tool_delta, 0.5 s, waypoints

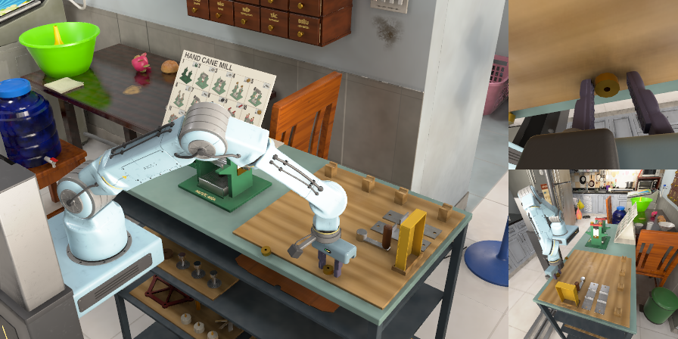R 145 930 1082, 0 100 0, 72 0 -69, 35. Base. Camera 955, -1 52 86, 100 3 0

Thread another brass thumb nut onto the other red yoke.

R499500503500500500465 B500500500
